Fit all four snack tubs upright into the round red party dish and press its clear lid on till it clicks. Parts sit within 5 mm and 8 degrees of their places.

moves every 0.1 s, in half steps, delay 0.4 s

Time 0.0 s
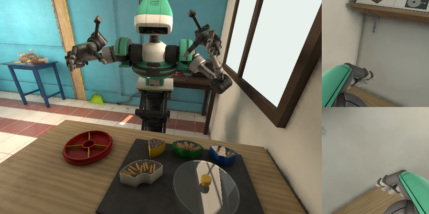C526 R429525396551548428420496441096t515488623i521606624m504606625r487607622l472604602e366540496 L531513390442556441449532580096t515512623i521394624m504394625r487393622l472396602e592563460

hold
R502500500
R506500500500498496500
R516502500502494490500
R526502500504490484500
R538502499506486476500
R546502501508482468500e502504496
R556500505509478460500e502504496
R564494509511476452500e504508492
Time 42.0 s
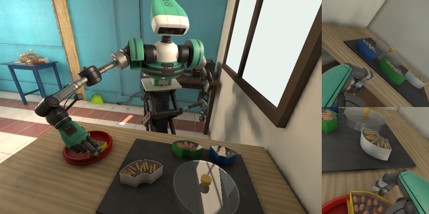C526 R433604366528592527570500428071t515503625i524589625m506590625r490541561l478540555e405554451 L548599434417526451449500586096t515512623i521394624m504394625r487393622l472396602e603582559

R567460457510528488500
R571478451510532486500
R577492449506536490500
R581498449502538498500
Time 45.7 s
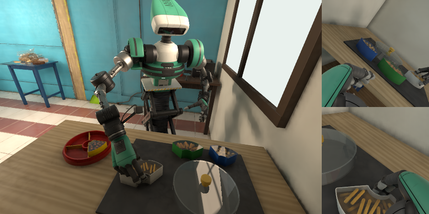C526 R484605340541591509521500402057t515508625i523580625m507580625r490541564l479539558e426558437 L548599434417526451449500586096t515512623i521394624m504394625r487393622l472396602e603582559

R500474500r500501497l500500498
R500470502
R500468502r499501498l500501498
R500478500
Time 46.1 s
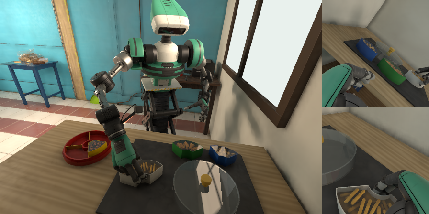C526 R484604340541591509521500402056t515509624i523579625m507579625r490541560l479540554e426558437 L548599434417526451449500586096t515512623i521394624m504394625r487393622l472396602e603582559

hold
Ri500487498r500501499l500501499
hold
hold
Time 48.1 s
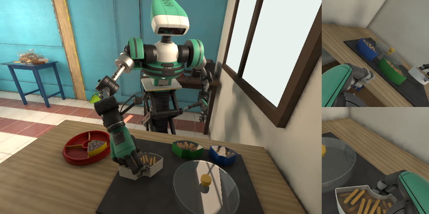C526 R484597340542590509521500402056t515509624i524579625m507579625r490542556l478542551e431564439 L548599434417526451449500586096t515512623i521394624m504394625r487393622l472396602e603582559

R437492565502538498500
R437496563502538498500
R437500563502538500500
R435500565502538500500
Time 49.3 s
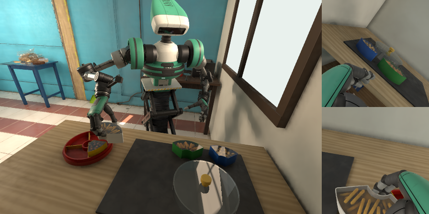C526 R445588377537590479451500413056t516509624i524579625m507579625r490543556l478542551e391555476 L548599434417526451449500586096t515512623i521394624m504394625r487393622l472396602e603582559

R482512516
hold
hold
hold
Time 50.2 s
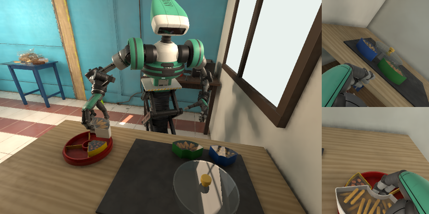C526 R432591389533591474437500422056t516509624i524579625m507579625r490543556l478542551e393566495 L548599434417526451449500586096t515512623i521394624m504394625r487393622l472396602e603582559

R500520500
R502510502
R502506504
R502508502
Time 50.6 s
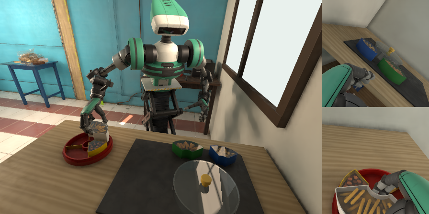C526 R429596388532591473436500423056t516509624i524579625m507579625r490543556l478542551e394568497 L548599434417526451449500586096t515512623i521394624m504394625r487393622l472396602e603582559

R500514500
R500520500e500500504
R500524500e500500504
R500516500
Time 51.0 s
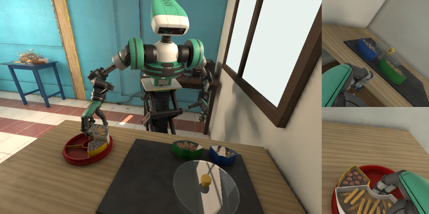C526 R429600389532591473436500423056t516509624i524579625m507579625r490543556l478542551e394569498 L548599434417526451449500586096t515512623i521394624m504394625r487393622l472396602e603582559

hold
hold
Rt500514499i500494500m499493499
R498498500t500499500i500499500m500499500
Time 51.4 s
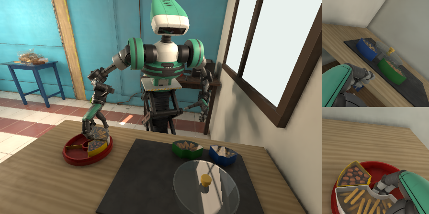C526 R429605389532591473436500423056t516509624i524579625m507579625r490543556l478542551e395569499 L548599434417526451449500586096t515512623i521394624m504394625r487393622l472396602e603582559

Ri500501500m500501500
Rt500499500i500502500m500502500
Rt500499500i500503500m500503500
Rt500498500i500503500m500503500
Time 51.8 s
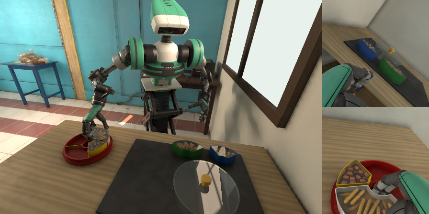C526 R429605389532591473436500423056t516508624i524579625m507579625r490543556l478542551e395569499 L548599434417526451449500586096t515512623i521394624m504394625r487393622l472396602e603582559

Rt500495500i500508500m500509500r500498503l500498503
Rt500497500m499507500r500497504l500499503
Rt500499500i500505500r500498507l501498506
R502492500t500502500l500500504
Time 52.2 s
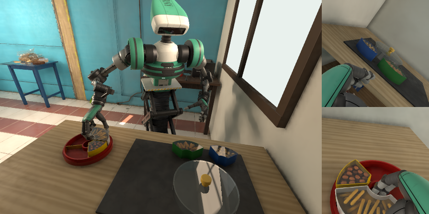C526 R429605389532591473436500423062t515505624i524582625m507582625r490543556l478542551e395569499 L548599434417526451449500586096t515512623i521394624m504394625r487393622l472396602e603582559

R502476500r500500504l500500503
R504456498498500498500r500500502l500500502
R510438496494498492500r500500502
R520428494490496486500r500500502e498498496
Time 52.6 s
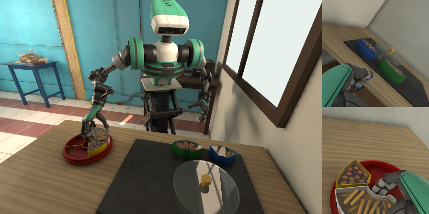C526 R429605389532591473436500423072t515502624i524589625m506589625r490540562l478540555e395569499 L548599434417526451449500586096t515512623i521394624m504394625r487393622l472396602e603582559

R530430488484494478500l500500501
R542440481480494474500
R554456477480494472500
R562470475482492472500l501499501
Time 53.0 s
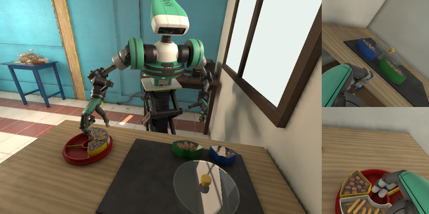C526 R431595388536589470437500423070t515504624i524589625m506589625r490540565l478540558e394569498 L548599434417526451449500586096t515512623i521394624m504394625r487393622l472396602e603582559

R562482475482492474500
R556490477486494478500
R544496481492498486500e510512482
R530500486496500494500
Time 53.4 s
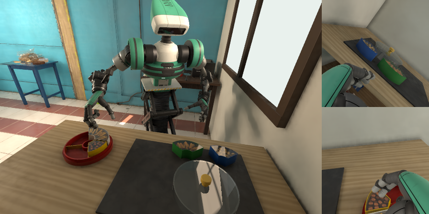C526 R441583383552576461440500420070t515504624i524589625m506589625r490540566l478540559e396571497 L548599434417526451449500586096t515512623i521394624m504394625r487393622l472396602e603582559

R514500494
hold
hold
hold
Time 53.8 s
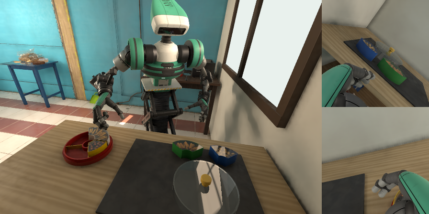C526 R452581378563565457443500418070t515504624i524589625m506589625r490540566l479539560e399575493 L548599434417526451449500586096t515512623i521394624m504394625r487393622l472396602e603582559

B501501503
B507504515
R502500500 B516508533
B524512548
B528515558
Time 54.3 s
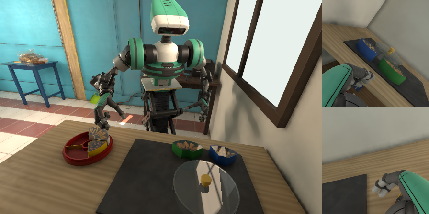C526 R453581378563565457443500418070t515504624i524589625m506589625r490540566l479539560e400575492 L548599434417526451449500586096t515512623i521394624m504394625r487393622l472396602e603582559

R504500496500500500500 B529515560
B526514554
B519510540
R496498504 B510505522
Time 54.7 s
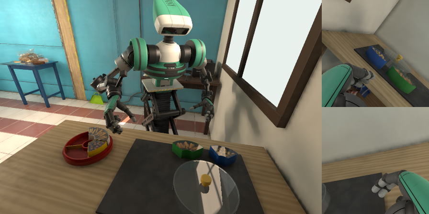C526 R470581370566564462450500413070t515504624i524589625m506589625r490540566l479539560e407575478 L560598434421526444442500581096t515512623i521394624m504394625r487393622l472396602e604582562

hold
hold
hold
hold
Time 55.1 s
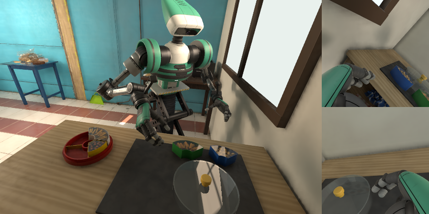C526 R504581357571565473464500407070t515504624i524589625m506589625r490540566l479539560e424576455 L583599434431526433430500572096t515512623i521394624m504394625r487393622l472396602e606582568

R524500502500500502500t500499500i500501500m500501500
R546500505502500504500t500497500i500504500m500504500
R574498507504502514500
R594498509508504522500
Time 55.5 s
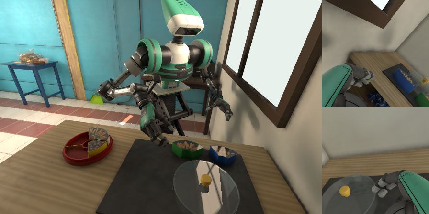C526 R505581357572564473465500406070t515504624i524589625m506589625r490540566l479539560e426576454 L584599435432526432429500571096t515512623i521394624m504394625r487393622l472396602e606582569

R606496508510506528500
R610500508510506530500
R614504510510506530500
R614510512510506530500
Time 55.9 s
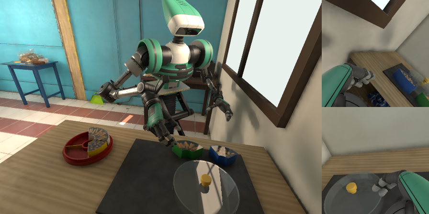C526 R515581357569568475465500406075t515502624i524592625m506592625r490540566l479539560e429576446 L584599435432526432429500571096t515512623i521394624m504394625r487393622l472396602e606582569

R606522510510504526500
R588538509508502522500
R556544505506502514500
R524540504
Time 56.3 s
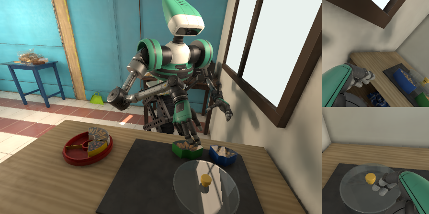C526 R538582359552582478461501408077t515501624i524593625m506593625r490540566l479539560e451578426 L584599435432526432429500571096t515512623i521394624m504394625r487393622l472396602e606582569

R506524502500500500500
hold
R500500500
hold
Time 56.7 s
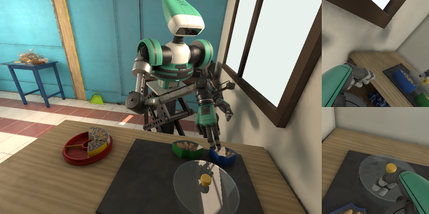C526 R556590361538591483459500409077t515501624i524593625m506593625r490540566l479539560e473579420 L584599435432526432429500571096t515512623i521394624m504394625r487393622l472396602e606582569

R500500498
R510506496
R522516494e516496496
R530528492500502500500
R530538492
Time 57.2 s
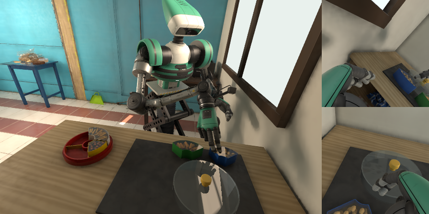C526 R557593362538591483459500409077t515501624i524593625m506593625r490540566l479539560e474580421 L584599435432526432429500571096t515512623i521394624m504394625r487393622l472396602e606582569

R520538494
R508536498t500503500i500497500m500497500
R502530500t500505500i500495500m500495500
R500522500i500495500m500495500
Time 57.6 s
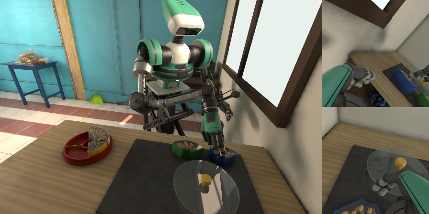C526 R560596360537591483458500409077t515501624i524593625m506593625r490540566l479539560e477580420 L584599435432526432429500571096t515512623i521394624m504394625r487393622l472396602e606582569

R498512500t500505500i500495500m500495500
Rt499505500i500495500m500495500
Ri500495500m500495500
R500498500t500504500i500495500m500495500
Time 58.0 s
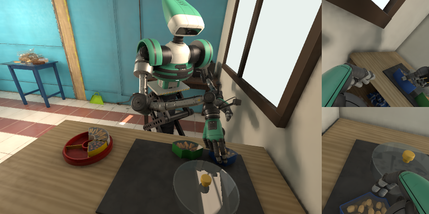C526 R563604359537591483458500409072t515503624i524590625m506590625r490540566l479539560e479582422 L584599435432526432429500571096t515512623i521394624m504394625r487393622l472396602e606582569

Rt500504500i500495500m500495500
Rt500499500i500499500m501500500
Rt500510500i500496500m500496500r500500499l500500499
Rt501521498i499492499m500492498r500500497l500500497
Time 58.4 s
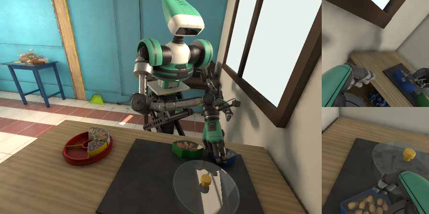C526 R563606359538591483458500409060t515509624i524583625m506583625r490540566l479539560e478582422 L584599435432526432429500571096t515512623i521394624m504394625r487393622l472396602e606582569

Rt502528496i499488499m499488497
Ri499487499m499488497r500500497l501500497
Rt502527495i499485498m499486497r500500497l501501498
Rm500486497l501501498
R500496500r500500497l500500498
R500492500r500500497l500500498
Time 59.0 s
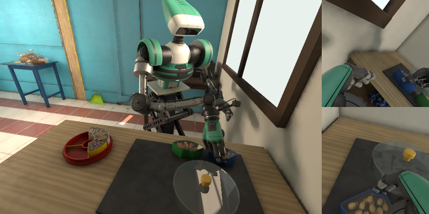C526 R563606359538591483458500409056t515511625i523582625m506582625r490540563l479539557e478582422 L584599435432526432429500571096t515512623i521394624m504394625r487393622l472396602e606582569

R500482500
R500474502i499486498r500501497l500501498
R500470500
R500472500
R500480500
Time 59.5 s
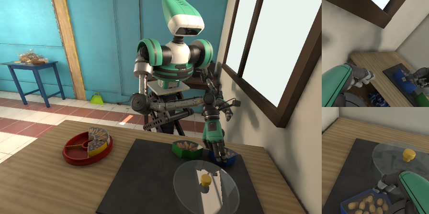C526 R563605359537591483458500409056t515511624i523581625m507582625r490540560l479540554e478582422 L584599435432526432429500571096t515512623i521394624m504394625r487393622l472396602e606582569

Rr499501499l500501499
hold
hold
R492480502r500502499
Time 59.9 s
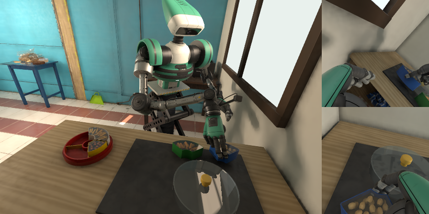C526 R563600359538591483458500409056t515511624i523581625m507582625r491541557l479541552e479581421 L584599435432526432429500571096t515512623i521394624m504394625r487393622l472396602e606582569

R480462504e482488488
R450454509500496500500
R420460513500492500500
R398474515502486500500
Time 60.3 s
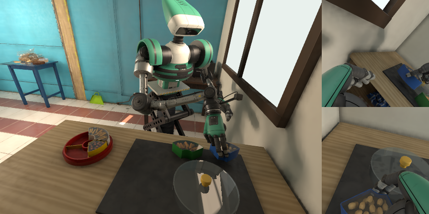C526 R563598359538591483458500409056t515511624i523581625m507582625r490542556l478542551e480581421 L584599435432526432429500571096t515512623i521394624m504394625r487393622l472396602e606582569

R390484516502478500500
R386492518502470500500
R386498518502466500500
R394500518502466500500
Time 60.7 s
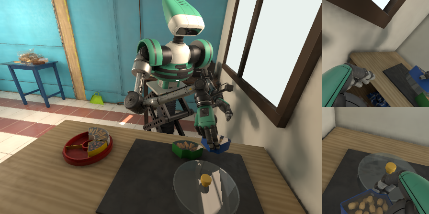C526 R554590361538591483460500408056t515511624i523581625m507582625r490543556l478542551e470579420 L584599435432526432429500571096t515512623i521394624m504394625r487393622l472396602e606582569

R404498515502468500500
R410496515502468500500e415460571
R408496515500466500500e445502587
R400498513500466500500e463520593
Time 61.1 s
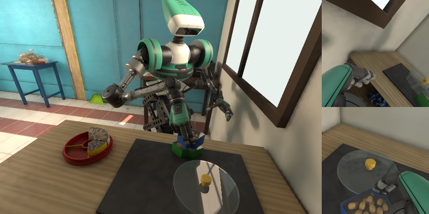C526 R527588365541591493481500402056t515511624i523581625m507582625r490543556l478542551e442573428 L584599435432526432429500571096t515512623i521394624m504394625r487393622l472396602e606582569

R392498514500464500500e475520586
R388498512500464500500
R386500514502462500500
R386498514502462500500
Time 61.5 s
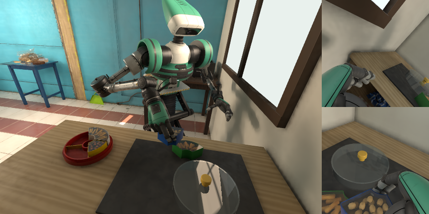C526 R507588369542591502505500400056t515511624i523581625m507582625r490543556l478542551e423565443 L584599435432526432429500571096t515512623i521394624m504394625r487393622l472396602e606582569

R388500514502462500500
R388500514502462502500
R386500514502462502500
R386500514502462500500
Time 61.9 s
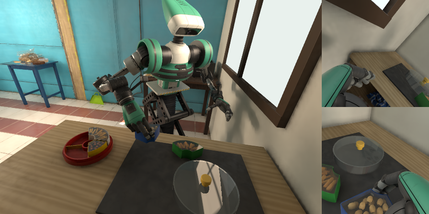C526 R487587372540591512528500404056t515511624i523581625m507582625r490543556l478542551e419569459 L584599435432526432429500571096t515512623i521394624m504394625r487393622l472396602e606582569

R388500514502462500500
R388500516502462500500
R386498516502464502500
R386500516502466502500
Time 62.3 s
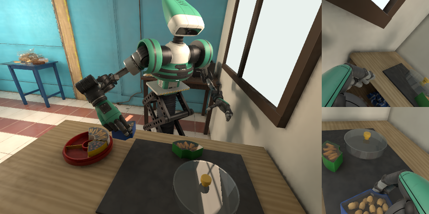C526 R463587375535591522553500415056t515511624i523581625m507582625r490543556l478542551e418569462 L584599435432526432429500571096t515512623i521394624m504394625r487393622l472396602e606582569

R386502516504468500500e484446466
R390504516504474500500e482438468
R396506515502482502500e486442470
R412510515502490502500e494458474
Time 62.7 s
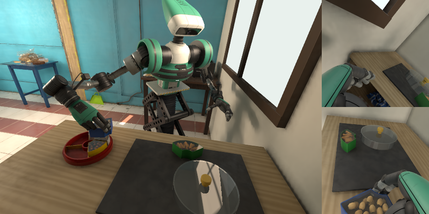C526 R436587379527591531575500434056t515511624i523581625m507582625r490543556l478542551e417564458 L584599435432526432429500571096t515512623i521394624m504394625r487393622l472396602e606582569

R436512513e496470476
R460514509
R482510504502498502500
R496504502502498502500
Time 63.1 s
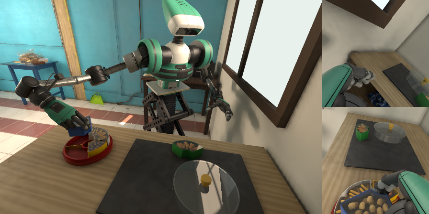C526 R414588383522591535585499447056t515511624i523581625m507582625r490543556l478542551e413553452 L584599435432526432429500571096t515512623i521394624m504394625r487393622l472396602e606582569

hold
hold
hold
R508508502
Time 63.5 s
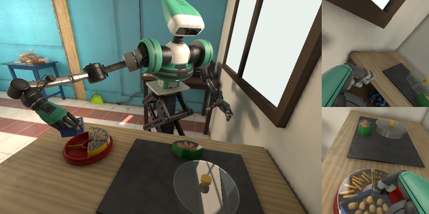C526 R407590384522591536586500449056t515511624i523581625m507582625r490543556l478542551e413549448 L584599435432526432429500571096t515512623i521394624m504394625r487393622l472396602e606582569

R516518504498502498500
R512528504
R504532502
R500530500
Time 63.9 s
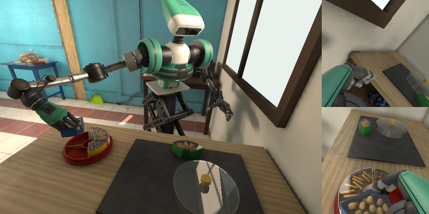C526 R407590384521591536586501449056t515511624i523581625m507582625r490543556l478542551e413549448 L584599435432526432429500571096t515512623i521394624m504394625r487393622l472396602e606582569

R500526500
R500518500
R500514500
R498508500
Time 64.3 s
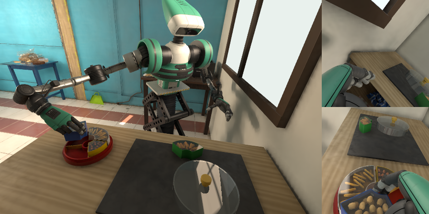C526 R409595385522591535585500448056t515511624i523581625m507582625r490543556l478542551e413552450 L584599435432526432429500571096t515512623i521394624m504394625r487393622l472396602e606582569

R498506502
R498508502t503527495i500487498m498486497
R500514500
R500520500
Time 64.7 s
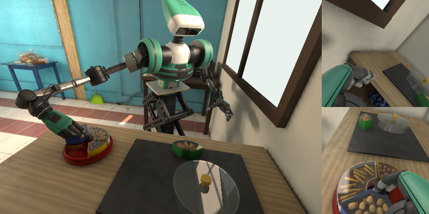C526 R409600385522591535585500448056t515511624i523581625m507582625r490543556l478542551e414553450 L584599435432526432429500571096t515512623i521394624m504394625r487393622l472396602e606582569

R500522500
R500516500
hold
hold
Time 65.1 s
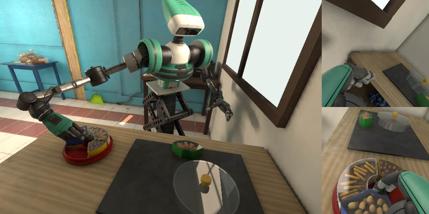C526 R409603385522591535585500448056t516511624i524581625m505582625r490543556l478542551e414554450 L584599435432526432429500571096t515512623i521394624m504394625r487393622l472396602e606582569

R500498500t500521497i500490499m500490498
Rt500507500i500497500m500497500
Rt500499500i500501500m500501500
Ri500501500
Rt501499500i500502500m500502500
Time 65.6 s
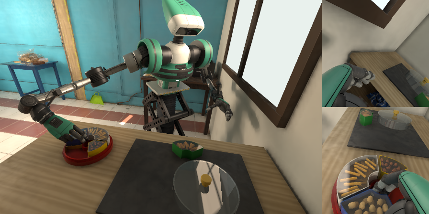C526 R409606385522591535585499448056t516511624i524581625m505581625r490543556l478542551e415554449 L584599435432526432429500571096t515512623i521394624m504394625r487393622l472396602e606582569

Rt500498500i500502500m500502500
Rt500495500i500506500m500506500r500499501l500499501
Rt500495500i500506500m500506500r500499502
Rt500497500i500504500r500498506l501498505
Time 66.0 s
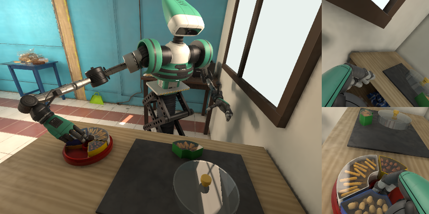C526 R409605385522591535585500448059t515508624i524583625m506583625r490543556l478542551e415554449 L584599435432526432429500571096t515512623i521394624m504394625r487393622l472396602e606582569

Rr500499504l501499504
R500498500t499500500r500498507l501498504
Rr500499505l500499504e504510498
Rl500500504e510522496
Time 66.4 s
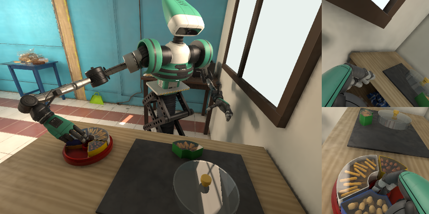C526 R409605385522591535585500448068t516505624i524588625m506588625r490542557l478541552e415554449 L584599435432526432429500571096t515512623i521394624m504394625r487393622l472396602e606582569

Rt500501500r500500502e514526494
hold
R500498500
hold
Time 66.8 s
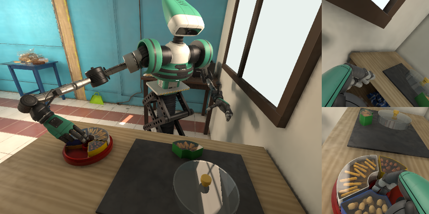C526 R409605385522591535585500448071t515504624i524589625m506590625r490540564l479539557e415555449 L584599435432526432429500571096t515512623i521394624m504394625r487393622l472396602e606582569

hold
R502480500
R508458498t500497500i500503500m501502500e488484510
R530438496498496502500i500504500m501503500e480474516
